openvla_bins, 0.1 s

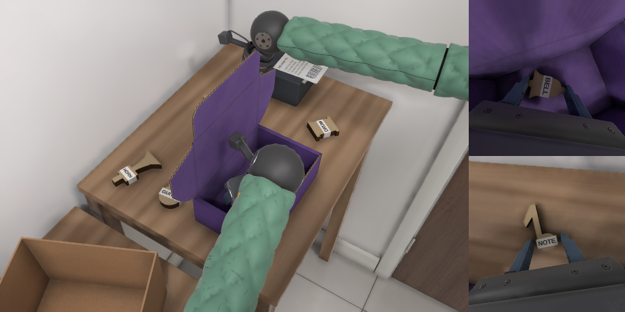R 2 -146 1104, -36 55 75, 21 -74 64, 55. L 24 74 911, -20 24 95, 91 -30 27, 69. Base. Camera 764, 1 -65 -76

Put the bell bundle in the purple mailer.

128 127 128 128 128 128 34 128 128 128 128 128 128 190 128 128 128
